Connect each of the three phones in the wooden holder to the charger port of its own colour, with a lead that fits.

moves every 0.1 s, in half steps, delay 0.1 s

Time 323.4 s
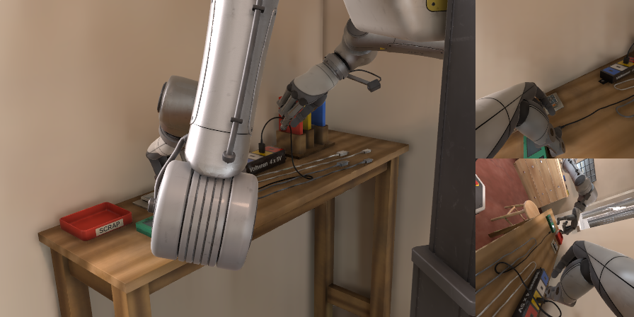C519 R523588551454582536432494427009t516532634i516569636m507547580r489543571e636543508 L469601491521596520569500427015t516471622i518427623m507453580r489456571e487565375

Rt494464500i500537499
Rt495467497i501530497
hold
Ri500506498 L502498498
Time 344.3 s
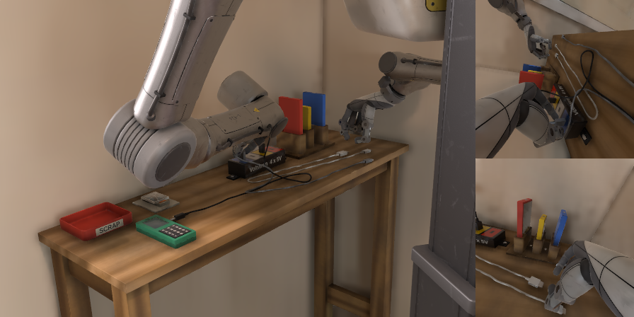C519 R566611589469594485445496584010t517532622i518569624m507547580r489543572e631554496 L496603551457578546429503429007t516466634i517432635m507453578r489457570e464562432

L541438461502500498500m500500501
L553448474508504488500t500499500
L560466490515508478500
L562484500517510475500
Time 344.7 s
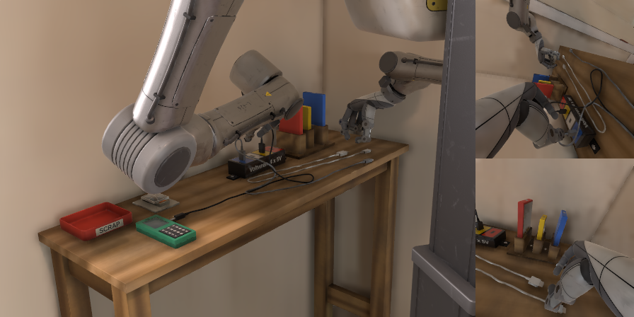C519 R567611589469594485445495584010t517532622i518569624m507547580r489543572e631554496 L505591544461578549429508431010t515469634i517431635m507453580r489457571e465563428

L562492506519510473500
L560496508519510471500
L558498508521512471500
L560498508521512471500
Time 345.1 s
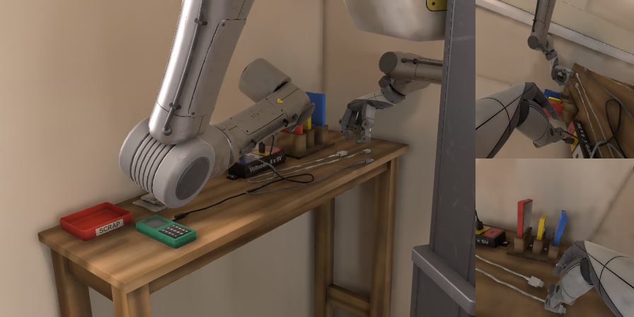C519 R567611589469594485445495584010t517532622i518569624m507547580r489543572e631554496 L519589546480576562428531438009t516467634i517431635m507453580r489457571e472566423

L558498510519510473500
L558498510519510473500
L558498510521510473500
L556498508519510473500
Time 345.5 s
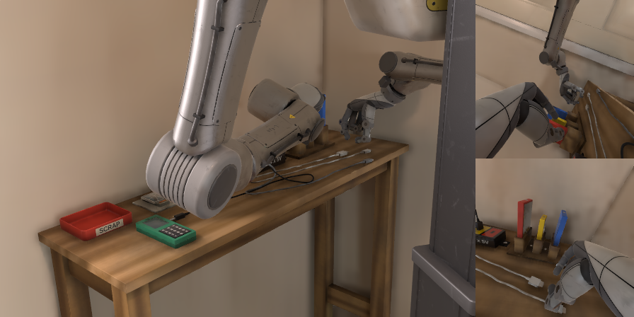C519 R567611589469594485445495584010t517532622i518569624m507547580r489543572e631554496 L533588549501568573432554450009t516467634i517431635m507453580r489457571e482570421

L552500508517510475500
L540500505515508480500
L526498503510504486500
L512498500
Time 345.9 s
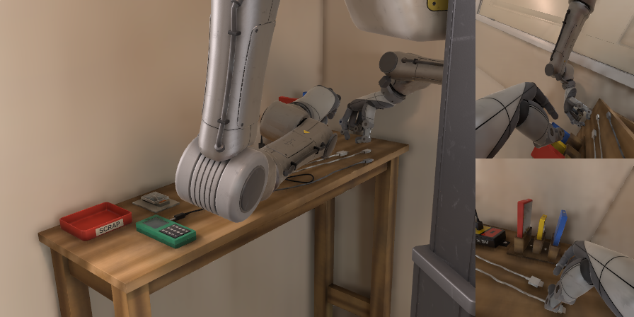C519 R567611589469594485445495584010t517532622i518569624m507547580r489543572e631554496 L545587551518557581441572463009t516467634i517431635m507453580r489457571e490572421

hold
L500498498500502500500
hold
hold
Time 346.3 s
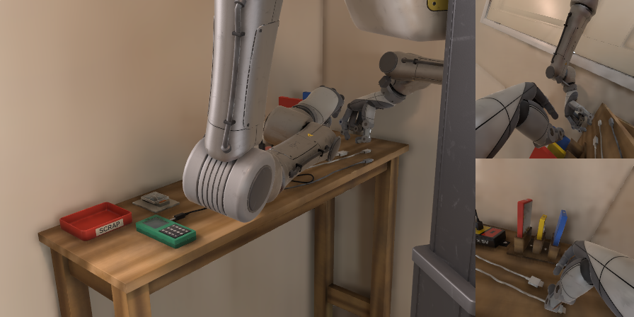C519 R567611589469594485445495584010t517532622i518569624m507547580r489543572e631554496 L547587552520554581443574465009t516467634i517431635m507453580r489457571e492572422

R486502490500498500500
R473508479
R467516473
R469524475
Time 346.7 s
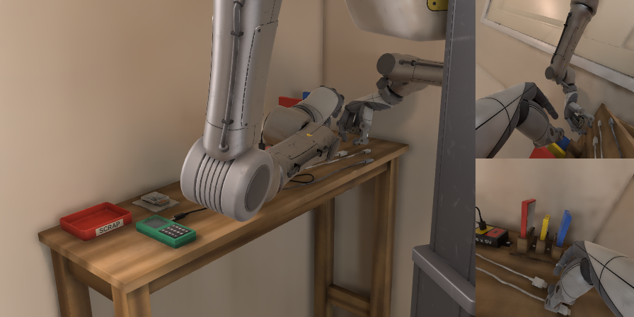C519 R564612587470594485445496583010t517532622i518569624m507547580r489543572e630555495 L547587552520554581443574465009t516467634i517431635m507453580r489457571e491572422

R481528483
R492524492
R500512498
hold
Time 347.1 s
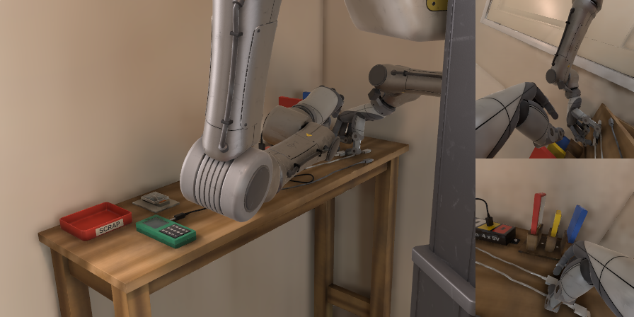C519 R559618584469594485445496583010t517532622i518569624m507547580r489543572e627556493 L547587552520554581443574465009t516467634i517431635m507453580r489457571e491572422

hold
Rt500501501i500498500
Rt500504501i500495500
Ri500494500
Rt501505500i501494499
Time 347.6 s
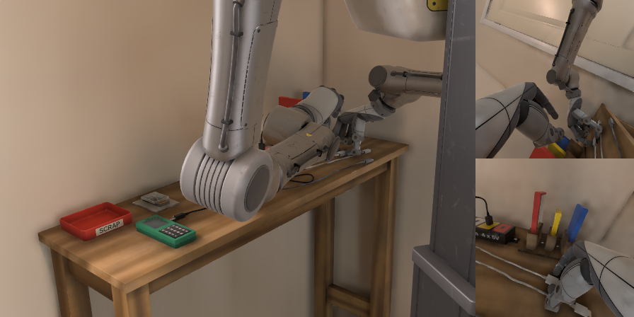C519 R560618584470594485445496583008t517533622i518568624m507547580r489543572e627556493 L547587552520554581443574465009t516467634i517431635m507453580r489457571e491572422

R500502498t501505500i501494500
Rt500503499i500496498
Rt501507498i501493497m500500497r500500497
Rt501511496i502489494
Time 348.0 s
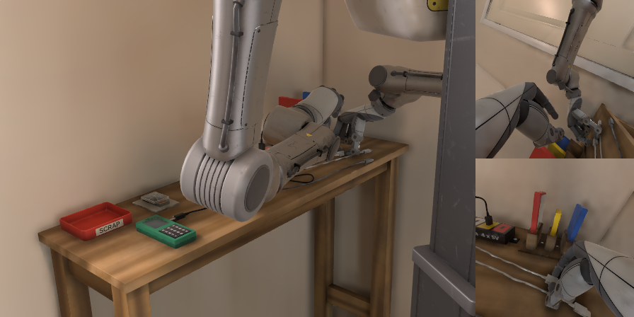C519 R560618584469594485445495583003t517536622i519564625m507547580r489543572e627556493 L547587552520554581443574465009t516467634i517431635m507453580r489457571e491572422

Rt501511497m500500496r500500497
Rt501511497m500500497r500500497
Rt501511497m500500497r500500497
Rt501511497m500500497r500500497
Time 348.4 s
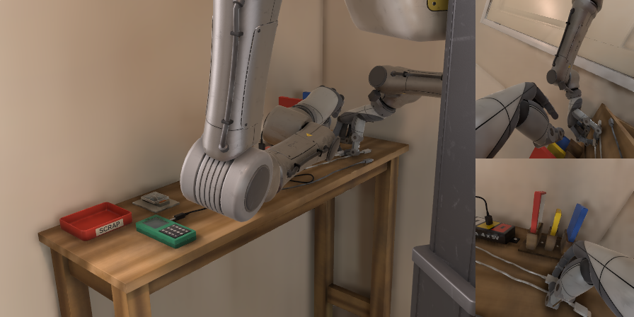C519 R560618584470594485445495583002t517536622i519563623m507547576r489543568e626556493 L547587552520554581443574465009t516467634i517431635m507453580r489457571e491572422

Rt501511497m500500497r500501497
hold
R500498498t501511497m500500497r500501497
R498494500500498500500
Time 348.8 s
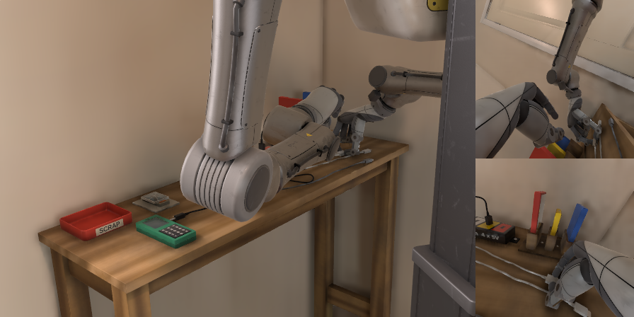C519 R560618584470594485445496583002t517536622i519563623m507547572r489544564e626556493 L547587552520554581443574465009t516467634i517431635m507453580r489457571e491572422

R498492500t501511497m500500497r500501497
R500492498t501508498i501493497m500501498
R502492498t500505498i500495498r500502499
R500488498m500501500r500501500 Lt500502500i500499500
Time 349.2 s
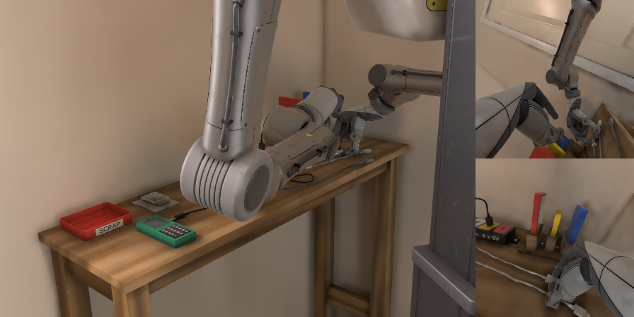C519 R559617584470594484444496583002t517537623i519563623m507547569r489545561e627556494 L547587552520555581443574465009t516467634i517431635m507453580r489457571e491572422

R500474498m500500501r500500501 L502498498502500500500t499504500i499496500
R500460496 L502498500
R496450488494502508500 L502498500
R495448480489502516500 Li500499500
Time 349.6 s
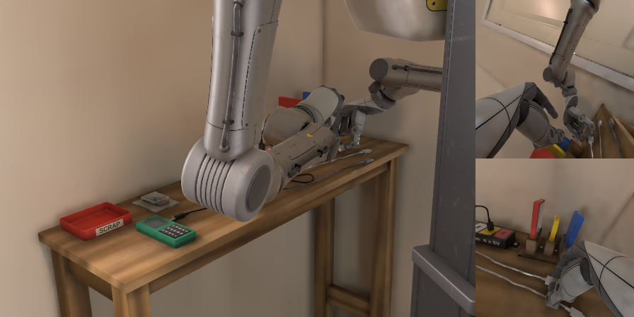C519 R560612584470594485444496583002t517536622i519563623m507548569r489546561e628556493 L547587552520554582443574465014t515471634i516428635m507453580r489457571e492572422

R493458472485502522500i501495498m500500501r500500501
R491470468481504525500t500506498m500501500
R491478466479504527500t500507498i501493497m500501499r500500499
R489480464479502527500t501508498
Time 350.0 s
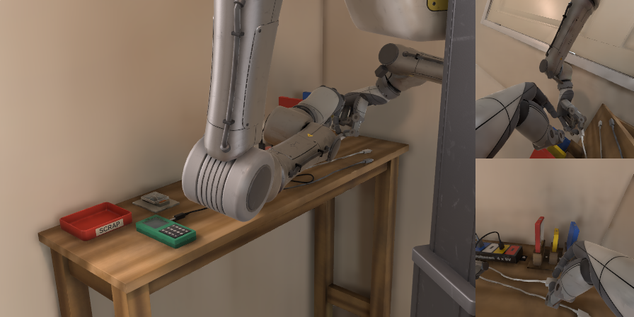C519 R558604579458588477446496584002t517537622i519563623m507548570r489546562e632558490 L547587552520554582443574465015t515471634i516428635m507453580r489457571e492572422

R489480464479502527500t501509497i502491496m500500499r500501498
R489480464479504527500t501510496i502490495m500500499
R489480464479504527500t501510496
R489482464479504525500t501509497i501491496
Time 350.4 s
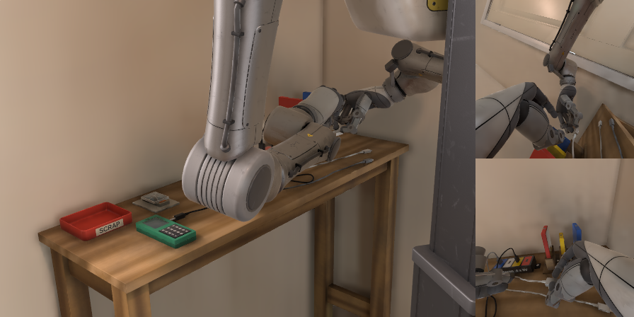C519 R554598570439571465449499586002t517537622i519563624m507549568r489547560e633561486 L547587552520554582443574465015t515471634i516428635m507453580r489457571e492572422

R489484466481502523500t501508497i501492496
R491484470483502523500t501505499i501495498
R493488476485502518500t500504499m500500501r500499501
R497492482490502512500
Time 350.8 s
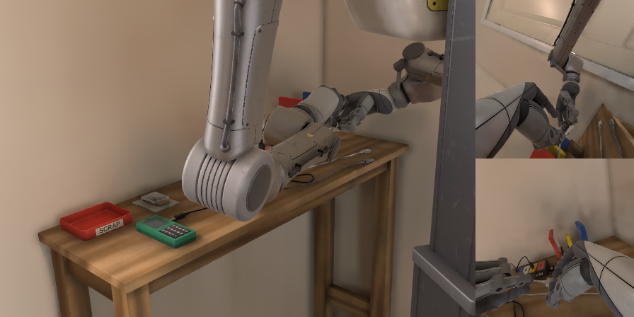C519 R552594563427553458451502587002t517537622i519563624m507549568r489547560e633563480 L547587552520554582443574465015t515471634i516428635m507453580r489457571e492572422

R496494490m500499502r500499502
R498496496
R500498498500500502500
hold
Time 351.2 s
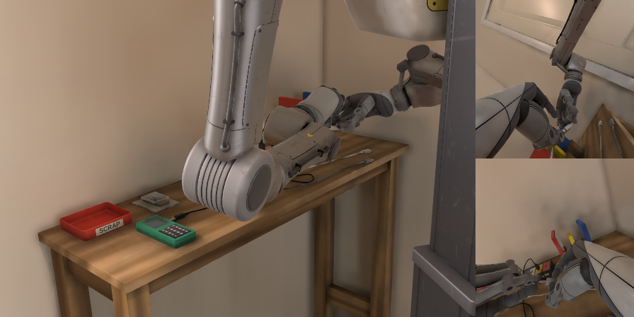C519 R551593561424547456452504588002t517537623i519562624m507548570r489546562e633564478 L547587552520554582443574465015t515471634i516428635m507453580r489457571e492572422

hold
L500502498506500496500
L500508500512500492500
L498514502516498489500
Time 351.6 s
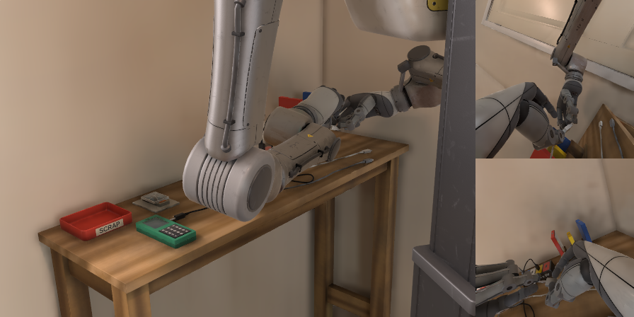C519 R551593561423547456452504588002t517537623i519562624m507548570r489546562e633564478 L547587552521552583443575467015t515471634i516428635m507453580r489457571e493572422

L498516504521498485500
L500516504521498485500
L500516506518498487500t501497500i500502500
L504512512514498490500t501494500i500505500
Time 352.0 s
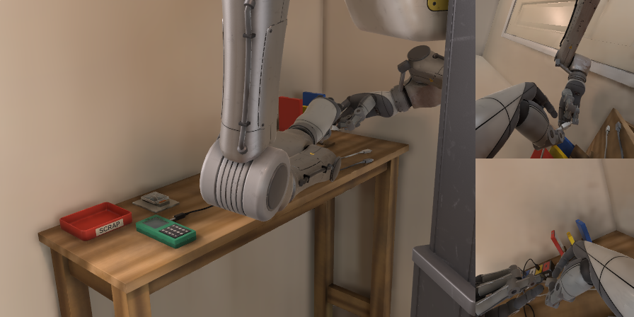C519 R551593561423547456452504588002t517537623i519562624m507548570r489546562e633564478 L547590553525538589452585477015t515471634i516428635m507453580r489457571e498573423

L505510520i500505500
L504504514t500495499i500505499
L500502504500500500500t501484495i502516495m500500497r500500498
Lt500501500i500501500m499500500r500500501
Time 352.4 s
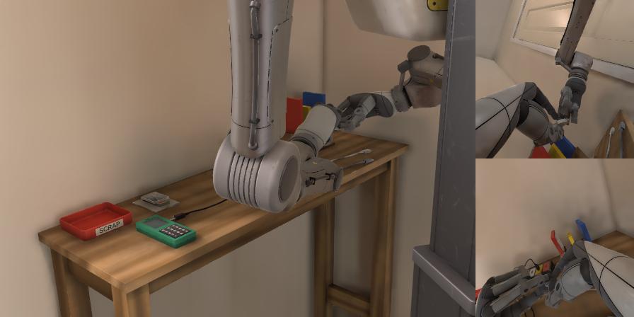C519 R551593561423547456452504588002t517537623i519562624m507548570r489546562e633564478 L548593557525531592456588483007t516466634i517433635m507453580r489457571e502572428

Lt500501501i500499501m500500501r500500501
Lt499499500i500501500m500500501r500500501
Lt502480493i503519493m500500497r500500497
Lt504467485i506532484
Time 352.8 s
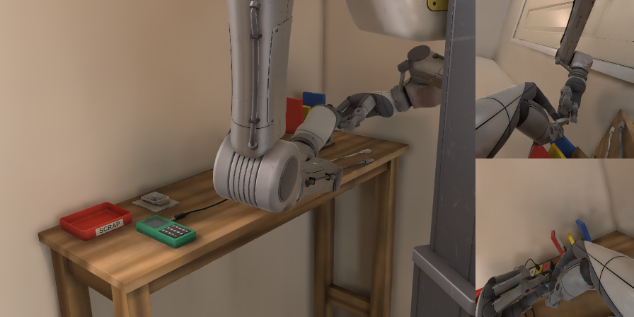C519 R551593561423547456452504588002t517537623i519562624m507548570r489546562e633564478 L548593557525531592456588483002t516463634i517436635m507453580r489457572e502572428

Lt500499500i500501500m500500501r500500501
Lt501486495i503513495m500501500r500499500
Lt503472487i505526487m500500497r500499497
L500498498t504467483i506531482r500500497
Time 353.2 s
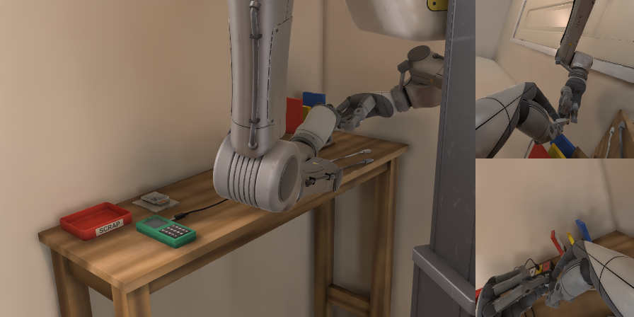C519 R551593561423547456452504588002t517537623i519562624m507548570r489546562e633564478 L548593557525531592456588483000t517459633i518439634m507453579r489457570e502572428

Lt504467484i506532482r500500497
Lt503468484m500500497r500500497
Lt504468484m500500497
Lt504468483m500500497r500499497
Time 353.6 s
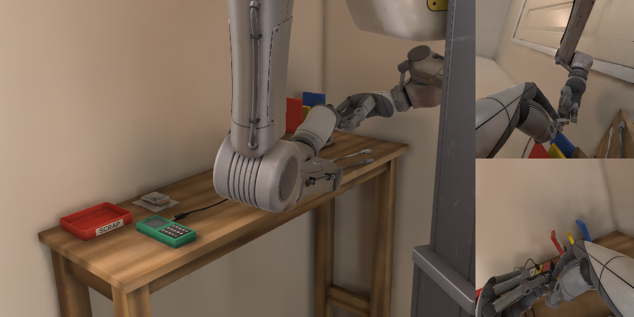C519 R551593561423547456452504588002t517537623i519562624m507548570r489546562e633564478 L548593557525531592456588483000t517458633i518440634m507453574r489456566e502572428

Lt504468483m500500497r500499497
Rt501503499i500498499 Lt504468483m500500497
Rt500500501i500499500 Lt504468484m500500497r500499497
Rt500499500i500501500 Lt504468484i507532482m500499498
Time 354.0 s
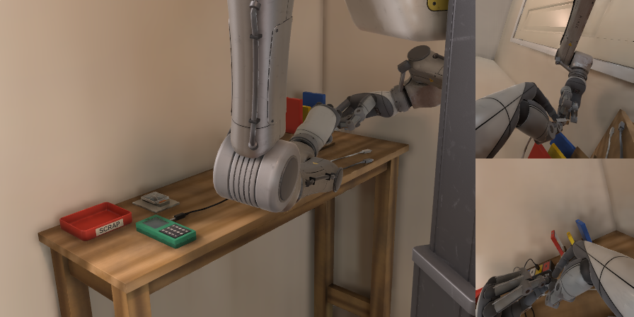C519 R551593561423547456452504588002t517537623i519562624m507548570r489546562e633564478 L548593557525531592456588483000t517457633i518440634m507453570r489455562e502572428

Lt504468484m500499498r500499498
Rt500498500i500502500 Lt504468484
Rt499496500i499505500m500499505r500499504 Lt504468484
Rt499493500i499508500m500500507r500499506 Lt504468484
Rt499494499i499508500m500500507r500499506 Lt503468484
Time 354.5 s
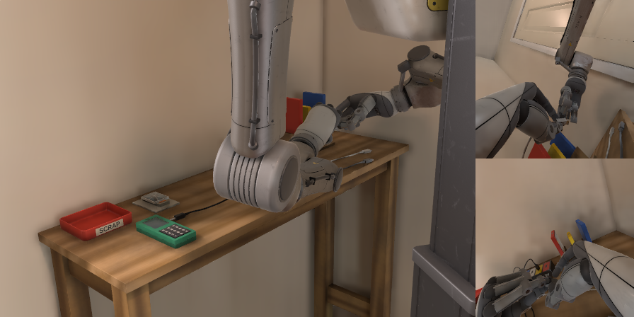C519 R551593561423547456452504588005t517535623i519565624m507547571r489545563e633564478 L548593557525531592456588483000t517457633i518440634m507451568r489454560e502572428

Rm500500505r500499505 Lt503468484
Rm500500503 Lt503468484
Rm500500502r500499502 Lt503468484
Lt503468484
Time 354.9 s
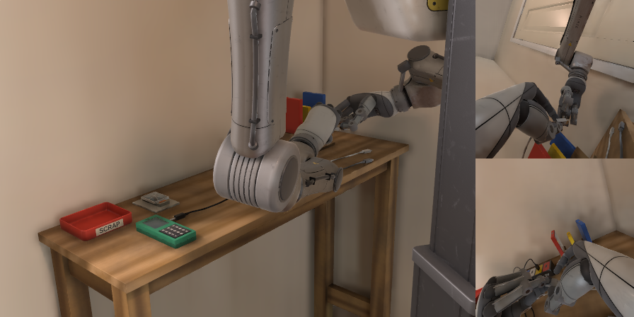C519 R551593561423547456452504588015t516529622i518572624m507547579r489543571e633564478 L548593557525531592456588483000t517457633i518440634m507451568r489454560e502572428

R508492502m500500501r500500501 Lt503468484
R522484511 Lt503468484
R533484521504500494500 L496498500498500502500t503468484
R537494529511498484500 L490498504494498508500t503468484
R533504533515498476500 L482496507488496514500t503468484
